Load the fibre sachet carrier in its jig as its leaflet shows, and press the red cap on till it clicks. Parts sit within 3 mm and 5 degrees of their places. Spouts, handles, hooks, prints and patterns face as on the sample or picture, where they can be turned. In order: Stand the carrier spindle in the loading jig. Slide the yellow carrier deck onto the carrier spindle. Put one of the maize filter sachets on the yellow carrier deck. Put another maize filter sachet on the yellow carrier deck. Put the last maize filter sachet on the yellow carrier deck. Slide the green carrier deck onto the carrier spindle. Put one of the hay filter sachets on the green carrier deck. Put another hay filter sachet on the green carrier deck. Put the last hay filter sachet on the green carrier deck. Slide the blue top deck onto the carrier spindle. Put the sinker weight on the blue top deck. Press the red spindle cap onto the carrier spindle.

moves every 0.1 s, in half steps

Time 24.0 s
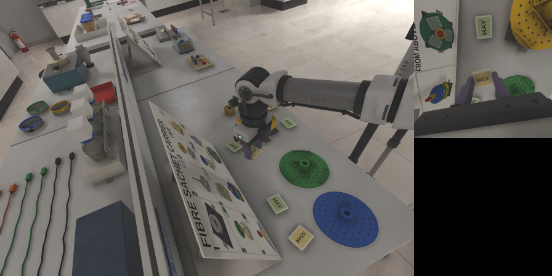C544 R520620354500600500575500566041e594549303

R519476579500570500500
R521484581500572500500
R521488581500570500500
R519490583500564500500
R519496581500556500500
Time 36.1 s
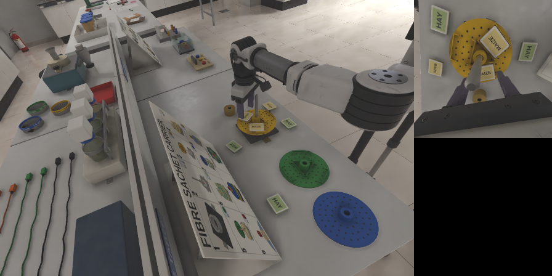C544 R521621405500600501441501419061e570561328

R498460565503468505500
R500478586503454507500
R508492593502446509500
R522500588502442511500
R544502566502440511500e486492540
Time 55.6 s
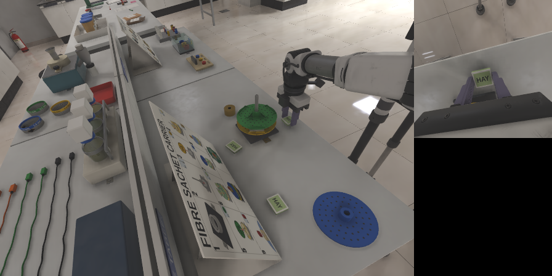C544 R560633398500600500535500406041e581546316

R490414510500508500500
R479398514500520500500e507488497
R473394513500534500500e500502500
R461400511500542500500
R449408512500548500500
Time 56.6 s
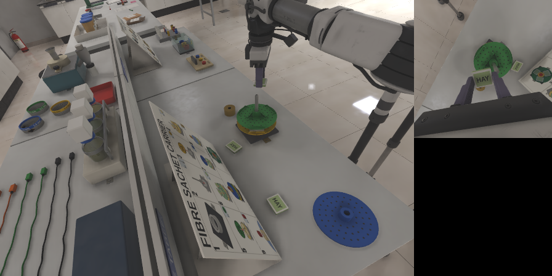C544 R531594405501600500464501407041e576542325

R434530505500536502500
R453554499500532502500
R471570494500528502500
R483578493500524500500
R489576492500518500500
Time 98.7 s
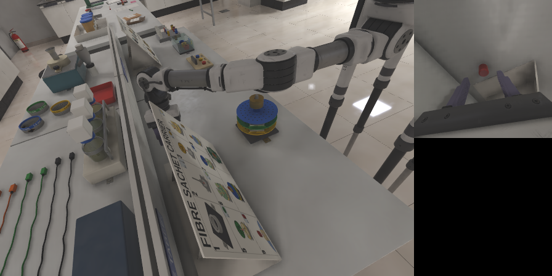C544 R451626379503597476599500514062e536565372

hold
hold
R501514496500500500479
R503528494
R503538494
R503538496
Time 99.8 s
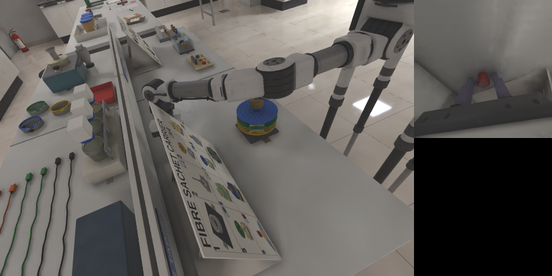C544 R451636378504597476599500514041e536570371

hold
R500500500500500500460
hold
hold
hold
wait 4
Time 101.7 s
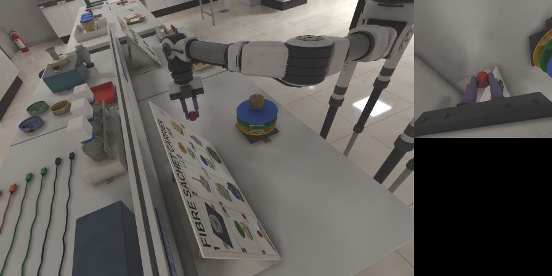C544 R476609392502597476599501514025e547552356

R612440542500500498500e541468457
R613440538e540468463
R613440534
R614438533500500498500
R615438525
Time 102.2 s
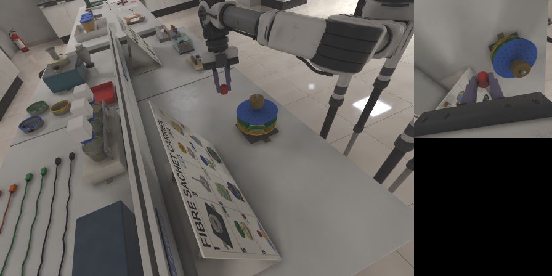C544 R506593402503597476599501514025e558542346

R616440512
R605454496
R585474480
R558504473
R534536474
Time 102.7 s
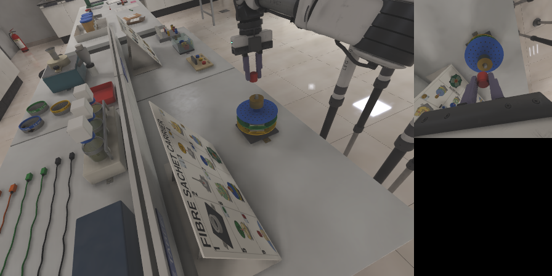C544 R528587399503597476599500514025e572537337

R516552483500500500500
R506548491
R502532498
R500514500
hold
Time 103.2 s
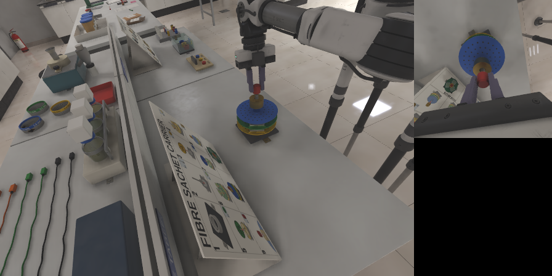C544 R530596397503597476599500514025e574541334

hold
R500504500
R502510498
R502514498
R500514500
R500514500
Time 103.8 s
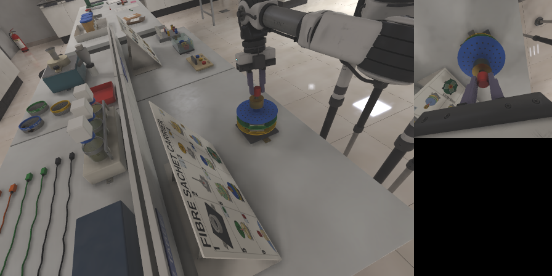C544 R530598397503597476599500514025e574542333

R500514500
R500514500
R500514500
R500516500
R500516498
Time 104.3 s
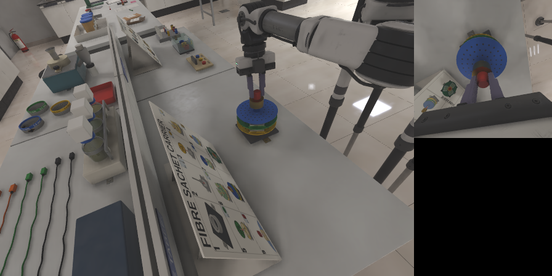C544 R530601397503597476599500514025e573544333

R500522498
R500524498
R500526498
hold
hold
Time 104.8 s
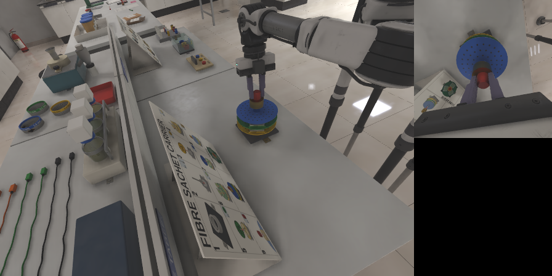C544 R530602397503597476599501514025e573544333

hold
R500516498
R500510498
R502504500
R502498500
hold
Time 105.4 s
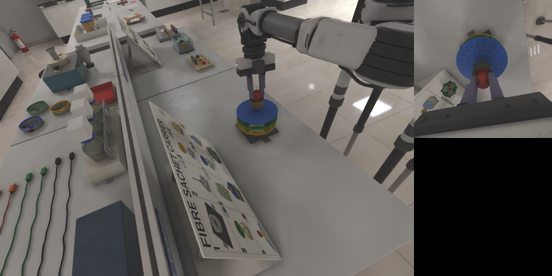C544 R530602397503597476599501514025e573544333

hold
R502498500500500498537
hold
hold
hold
R500498500
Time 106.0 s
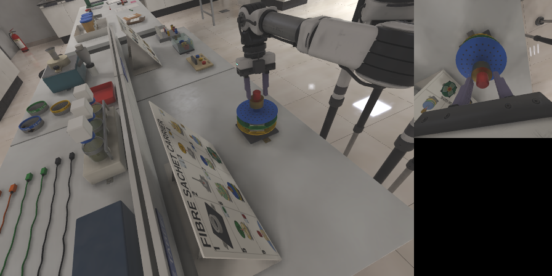C544 R530601397503597476599500514053e574544333

hold
hold
hold
R500498500
R500488500
R500472500
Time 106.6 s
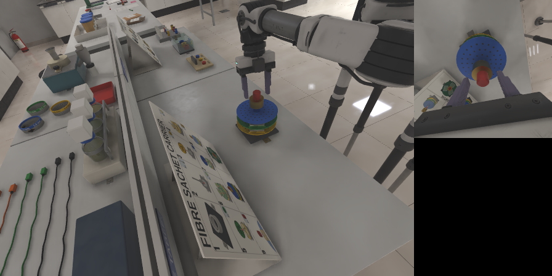C544 R530600397504597476599500514062e574543333

R502456500
R506444499
R511428498
R515414499
R516414499e515468507
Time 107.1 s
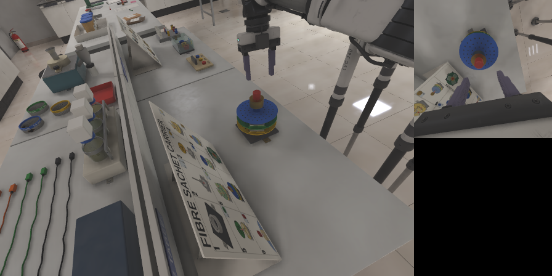C544 R532581397503597476599500514062e577535334

R515424499
R511444498
R506464499
R502484500
hold
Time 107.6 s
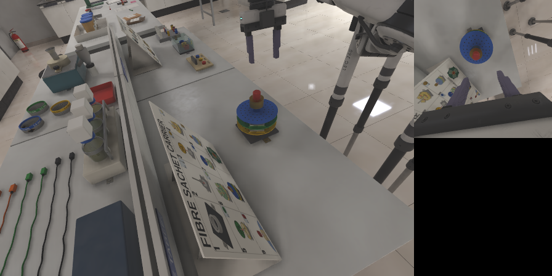C544 R534570397504597476599500514062e579530336

hold
hold
hold
hold
hold
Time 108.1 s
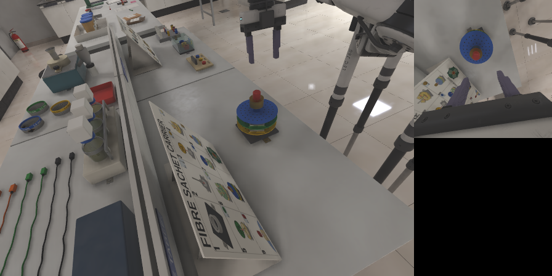C544 R534570397504597476599500514062e579530336

hold
hold
hold
hold
hold
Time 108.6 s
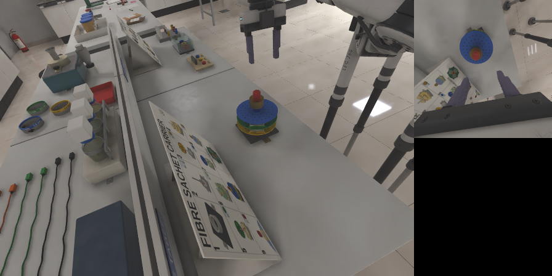C544 R534570397504597476599500514062e579530336

done
